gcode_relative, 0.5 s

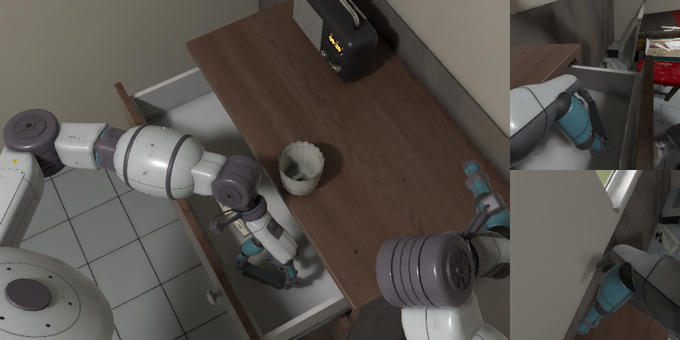R 509 -592 1328, 92 -2 -40, -21 -88 -43, 119, tips 21 -14 152, 30 130 154, 6 130 155. L 491 -234 810, -29 13 -95, 9 99 11, 63, tips 22 -1 153, 21 -112 155, 8 -55 79. Camera 44 -377 2102, 47 16 -87, 29 -96 -3

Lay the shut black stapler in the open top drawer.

T1 G91 G1 X-0.5 Y-0.7 Z0.0
T2 G91 G1 X0.2 Y-0.7 Z-42.1 A0.5 B-0.1 C-0.1 S47.6
